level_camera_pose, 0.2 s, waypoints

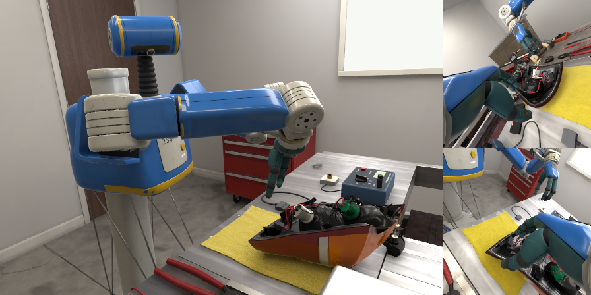R 102 277 633, -27 96 -1, 31 10 94, 67, tips 16 7 125, 21 88 126, 4 89 125. L 197 265 902, 4 96 -29, -24 29 93, 62, tips 15 -10 125, 21 -86 125, 4 -88 125. Base. Camera 489, -2 27 96, 100 6 0
R525569408473596499531510594067t500500500i500500500m500500500 L549566476504596471476529593062t500500500i500500500m500500500 B500500500

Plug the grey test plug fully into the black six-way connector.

R527570408474596499531510594065t500504500i500496500m500497500 L547572480511597478498523597061t500502500i500501500m500502500
